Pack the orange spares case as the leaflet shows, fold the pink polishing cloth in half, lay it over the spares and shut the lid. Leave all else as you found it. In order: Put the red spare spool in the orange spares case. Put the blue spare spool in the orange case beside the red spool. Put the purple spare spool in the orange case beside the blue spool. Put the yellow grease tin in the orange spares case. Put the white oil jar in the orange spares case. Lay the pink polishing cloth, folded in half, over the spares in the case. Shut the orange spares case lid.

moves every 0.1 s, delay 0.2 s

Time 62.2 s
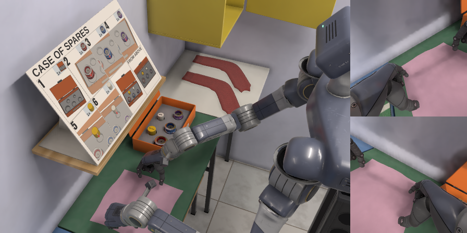C542 R485774463493598480409502541048t515504624i516590625m507543574r490540566l479539560e577737507 L465774418510598518591498458049t515497625i515410625m506457574r490460566l479461560e547735353

R502508500 L502508501
hold
hold
hold
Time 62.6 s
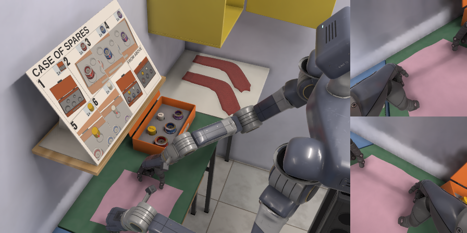C542 R485779463493598480409502541048t515504624i516590625m507543574r490540566l479539560e578738506 L465779418510598519591498458049t515497625i515410625m506457574r490460566l479461560e548736354

hold
R501500500 L501501501
L501502501
R501501500 L502503501
L502504501
R500502500 Li501499500
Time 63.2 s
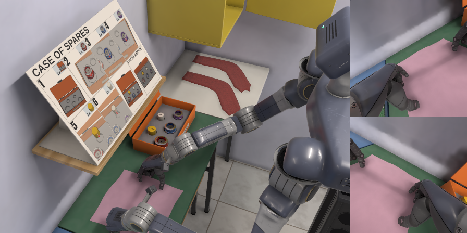C542 R485779462493598480409501541048t515504624i515590625m507543574r490540566l479539560e578738506 L465779418510598519591499459049t515497625i514410625m506457574r490460566l479461560e548737354

Rt500504500i499495500 Lt501497500i501504500
Rt500511500i500488500 L501504501t500489500i500512500
Rt500511500i500488500
R502502500t500511500i500487500 Lt500488500i500508501
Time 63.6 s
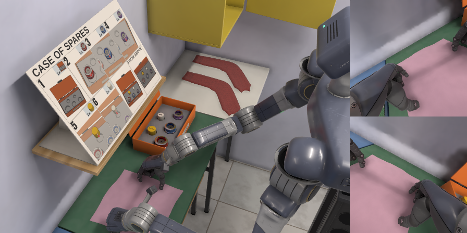C542 R485779462492598481409501541046t515505624i515589625m507543574r490540566l479539560e578738506 L465779418509598519591500459049t515497624i515410625m506457574r490460566l479461560e548737354

Rt500510500i500502500 Lt500489500i501500500
R502503500t500509500 Lt500489500
Rt500509500 Lt500490500i501499500
R501504501t500510500 Lt500495499i501509500m500500499r500500499l500500499
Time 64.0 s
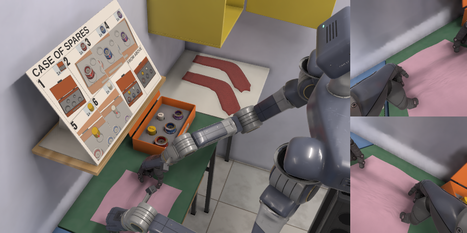C542 R485779462492598480409501541033t515516625i515584625m507543574r490540566l479539560e578738506 L465779418509598519591499459040t515490625i515412625m506457574r490460566l479461560e548736354

R500504501500501500500t501502499i501495500 Lt500487499i501518500m500500497r500500497l500500498
Rt501511497i501486499m500500498r500501498l500501498 Lt501480497i502525498l501500497
Rt502520495i502477498m500500497r500500497l500500497 Lt501480497i502525498m500500497r500500497
R502503500t502521495i502476497m500500497l501500497 Lt501483496i502523496m500500497r500500497l501499497
